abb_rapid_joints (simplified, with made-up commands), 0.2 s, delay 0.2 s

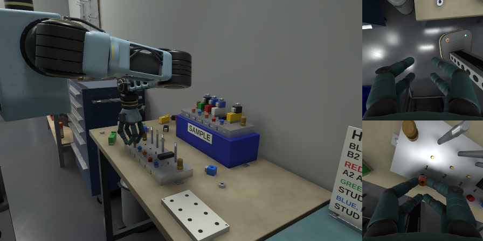R joints 80 8 -104 94 -101 76 -17, 373 48 915, 0 -1 -100, 28 -96 1, 11, tips 19 -13 131, 19 14 131, -19 8 129, -19 -6 129. L joints 98 124 -99 135 -95 91 -94, 246 451 1030, 0 0 -100, -25 -97 0, 32, tips 19 24 131, 19 -24 131, -19 -24 131, -19 24 131. Torso joints 780. Base. Camera -93 -752 1288, 64 71 -30, 74 -67 2
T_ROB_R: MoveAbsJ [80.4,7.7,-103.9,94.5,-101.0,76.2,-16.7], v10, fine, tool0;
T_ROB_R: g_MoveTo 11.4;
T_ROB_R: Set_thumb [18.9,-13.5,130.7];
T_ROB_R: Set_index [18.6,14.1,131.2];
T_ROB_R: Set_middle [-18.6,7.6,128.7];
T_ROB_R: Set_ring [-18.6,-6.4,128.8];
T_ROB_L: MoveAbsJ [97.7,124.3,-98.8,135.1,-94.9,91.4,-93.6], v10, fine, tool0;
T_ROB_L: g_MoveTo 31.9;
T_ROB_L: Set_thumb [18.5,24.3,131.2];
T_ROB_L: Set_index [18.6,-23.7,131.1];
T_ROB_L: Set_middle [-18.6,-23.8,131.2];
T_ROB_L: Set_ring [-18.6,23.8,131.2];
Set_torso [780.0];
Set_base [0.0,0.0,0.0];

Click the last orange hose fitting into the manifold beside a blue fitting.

T_ROB_R: MoveAbsJ [80.3,8.0,-104.1,94.6,-101.6,75.6,-16.5], v10, fine, tool0;
T_ROB_R: g_MoveTo 0.0;
T_ROB_R: Set_thumb [18.9,-8.1,128.8];
T_ROB_R: Set_index [18.6,6.1,127.7];
T_ROB_R: Set_middle [-18.6,6.6,127.7];
T_ROB_R: Set_ring [-18.6,-5.2,127.7];
T_ROB_L: MoveAbsJ [97.7,124.3,-98.8,135.0,-94.9,91.3,-93.6], v10, fine, tool0;
T_ROB_L: Set_thumb [18.5,24.4,131.1];
T_ROB_L: Set_index [18.6,-23.5,131.3];
T_ROB_L: Set_middle [-18.6,-24.1,131.2];
T_ROB_L: Set_ring [-18.6,24.1,131.3];
Set_base [0.1,-0.2,0.0];
